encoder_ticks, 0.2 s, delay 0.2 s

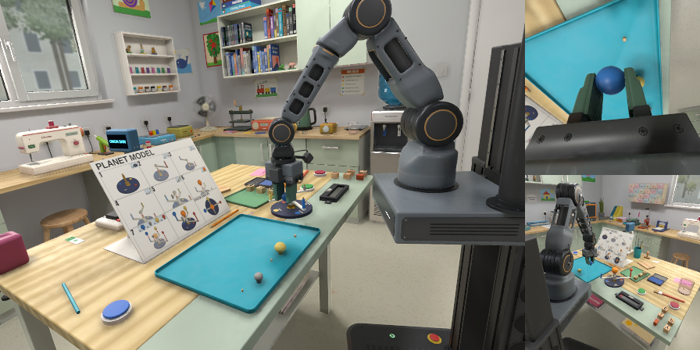R joints -6 26 121 1 34 126, 443 43 129, 0 1 -100, -86 50 0, 30. Torso joints 548. Base. Camera 349 844 437, 18 -94 -28, -98 -17 -8
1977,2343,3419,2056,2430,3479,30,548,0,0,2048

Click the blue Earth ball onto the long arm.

2137,2295,3499,2048,2400,3325,0,547,0,0,2048
